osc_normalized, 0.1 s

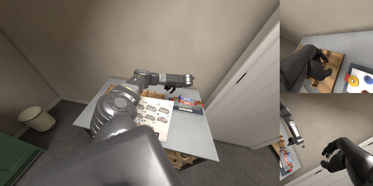R 480 -29 582, 38 55 -74, -9 82 56, 14, tips 15 32 124, 24 61 126, 6 62 125, -10 40 66, -21 39 60. L 487 522 142, -2 5 -100, 17 -98 -5, 10, tips 15 -29 124, 16 -65 125, 6 -43 74, -10 -40 66, -22 -39 60. Base. Head 67 44. Camera 26 77 701, 27 66 -70, 92 -39 -1

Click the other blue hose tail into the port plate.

[0.000, 0.000, 0.000, 0.000, 0.000, 0.000, 0.71, 0.000, 0.000, 0.000, 0.000, 0.000, 0.000, 0.000, 0.000, 0.000, 0.000, 0.000, 0.000, 0.000, 0.000, 0.000, -0.147, 0.099, -0.018, -0.007, -0.001, 0.073, 0.79, 0.000, 0.000, 0.000, 0.000, 0.000, 0.000, 0.000, 0.000, 0.000, 0.000, 0.000, 0.000, 0.000, 0.000, 0.000, 0.000, 0.000, 0.000, 0.000, 0.000]
